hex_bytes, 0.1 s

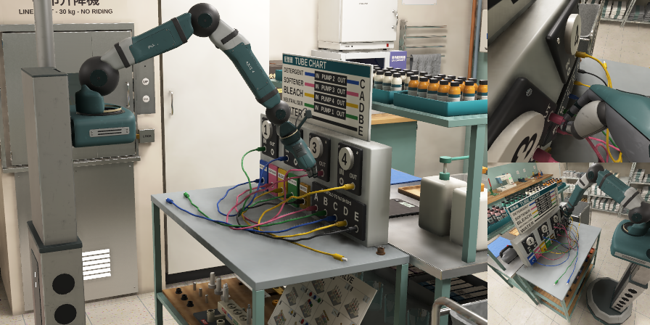R 219 525 2170, 31 68 66, 33 58 -75, 0, tips 12 41 123, 16 58 126, 7 45 63. Camera 707, 0 22 98, 100 0 0

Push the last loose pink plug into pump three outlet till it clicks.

8008017FF800800800FF1800800800800800800800800800
